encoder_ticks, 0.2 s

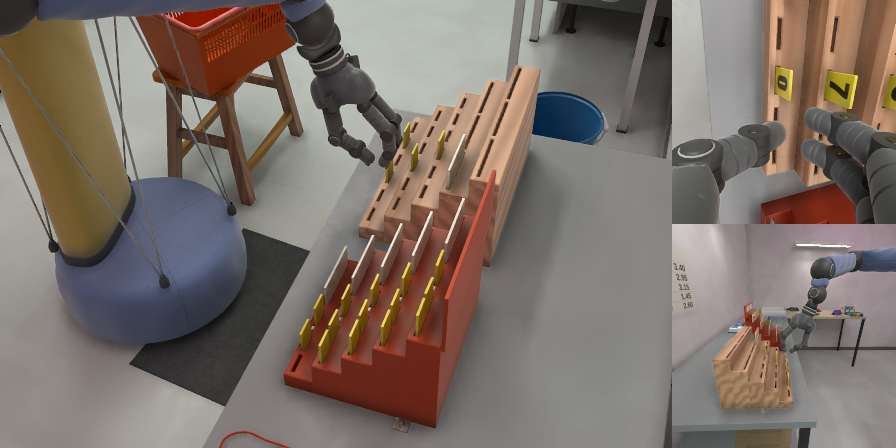R joints 104 68 -114 111 -64 -17 141, 748 -491 106, 37 -7 -93, 91 -17 38, 14, tips 0 -10 176, 15 27 179, -15 27 178. Torso joints 731. Base. Camera 936 -1645 1054, -16 71 -69, 98 18 -4
3227,2819,749,3315,1321,1859,3656,14,0,-10,176,15,27,179,-15,27,178,731,0,0,2048

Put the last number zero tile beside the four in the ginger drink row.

3211,2780,746,3309,1334,1850,3682,14,0,-10,176,15,27,179,-15,27,178,731,0,0,2047
